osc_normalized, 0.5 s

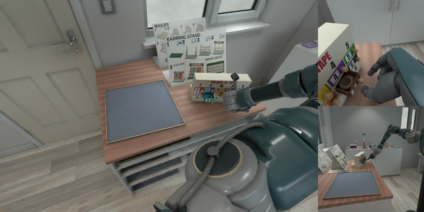R 126 -709 894, 40 -51 -76, -79 -61 0, 13, tips 15 27 125, 15 66 126, 6 44 75, -10 40 66, -21 39 60. Base. Head -50 48. Camera 100 -67 1422, 43 -51 -74, -77 -64 0

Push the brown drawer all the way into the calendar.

[0.052, -0.073, -0.045, 0.000, 0.000, 0.000, 0.92, 0.001, 0.042, 0.000, 0.001, -0.038, 0.000, 0.000, 0.000, 0.000, 0.000, 0.000, 0.000, 0.000, 0.000, 0.000, 0.000, 0.000, 0.000, 0.000, 0.000]
